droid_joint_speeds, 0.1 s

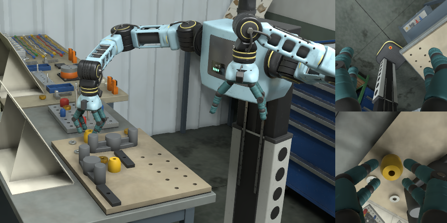R joints 70 69 -82 103 -100 81 95, 456 -335 67, 0 0 -100, -48 87 0, 38, tips 19 -27 131, 19 27 131, -19 27 131, -19 -27 132. L joints 116 66 -90 102 106 -110 164, 433 317 334, 0 0 -100, 57 -82 0, 112, tips 19 66 131, 19 -66 131, -19 -66 131, -19 66 131. Torso joints 753. Base. Camera 1522 1199 831, -64 -68 -35, -74 67 5

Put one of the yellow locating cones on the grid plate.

[-0.02, -0.01, 0.00, -0.01, -0.01, -0.02, 0.00, 0.66, 0.000, 0.000, 0.000, 0.000, 0.000, 0.000, 0.000, 0.000, 0.000, 0.000, 0.000, 0.000, 0.00, 0.00, 0.00, 0.00, 0.00, 0.00, 0.00, 0.00, 0.000, 0.000, 0.000, 0.000, 0.000, 0.000, 0.000, 0.000, 0.000, 0.000, 0.000, 0.000, 0.000, 0.000, 0.000, 0.00]
